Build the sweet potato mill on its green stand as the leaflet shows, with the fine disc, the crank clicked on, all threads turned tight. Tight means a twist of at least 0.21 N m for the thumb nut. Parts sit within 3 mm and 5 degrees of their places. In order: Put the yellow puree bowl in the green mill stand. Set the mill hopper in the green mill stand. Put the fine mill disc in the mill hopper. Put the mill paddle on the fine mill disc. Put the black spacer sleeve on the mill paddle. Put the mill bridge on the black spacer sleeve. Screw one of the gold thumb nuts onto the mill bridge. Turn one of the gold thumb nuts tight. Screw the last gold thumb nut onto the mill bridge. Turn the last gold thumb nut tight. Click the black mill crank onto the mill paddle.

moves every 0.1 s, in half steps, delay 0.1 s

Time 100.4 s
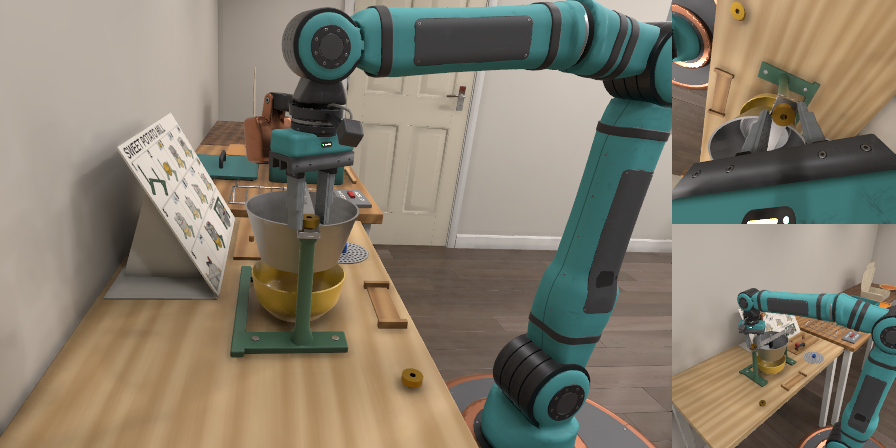C520 R496558400499600500436500423038

R501496502500352500500
R501498502500352500500
R503498500501354502500
R503498500501354502500
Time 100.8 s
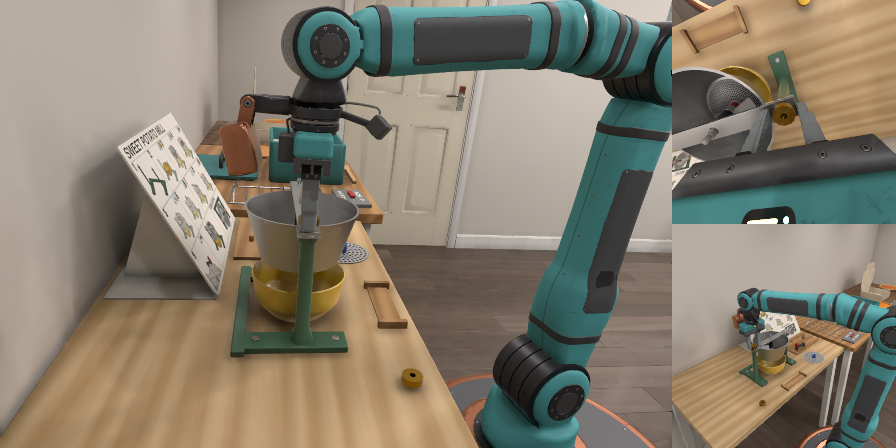C520 R496558400500600500514500401038

R503498500500354500500
R501498502502352499500
R500498500502352499500
R500498500500352500500
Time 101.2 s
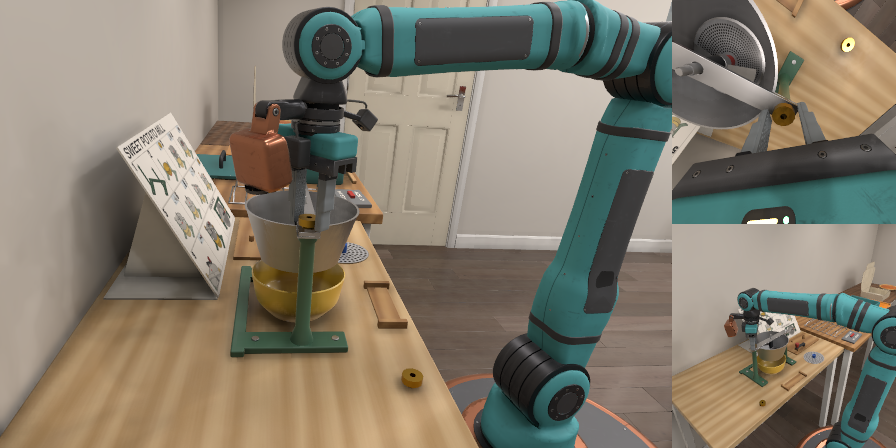C520 R496558400499600500583501444038

R503498500500354500500
R503498500500354500500
R503498500502354499500
R501498502502354499500
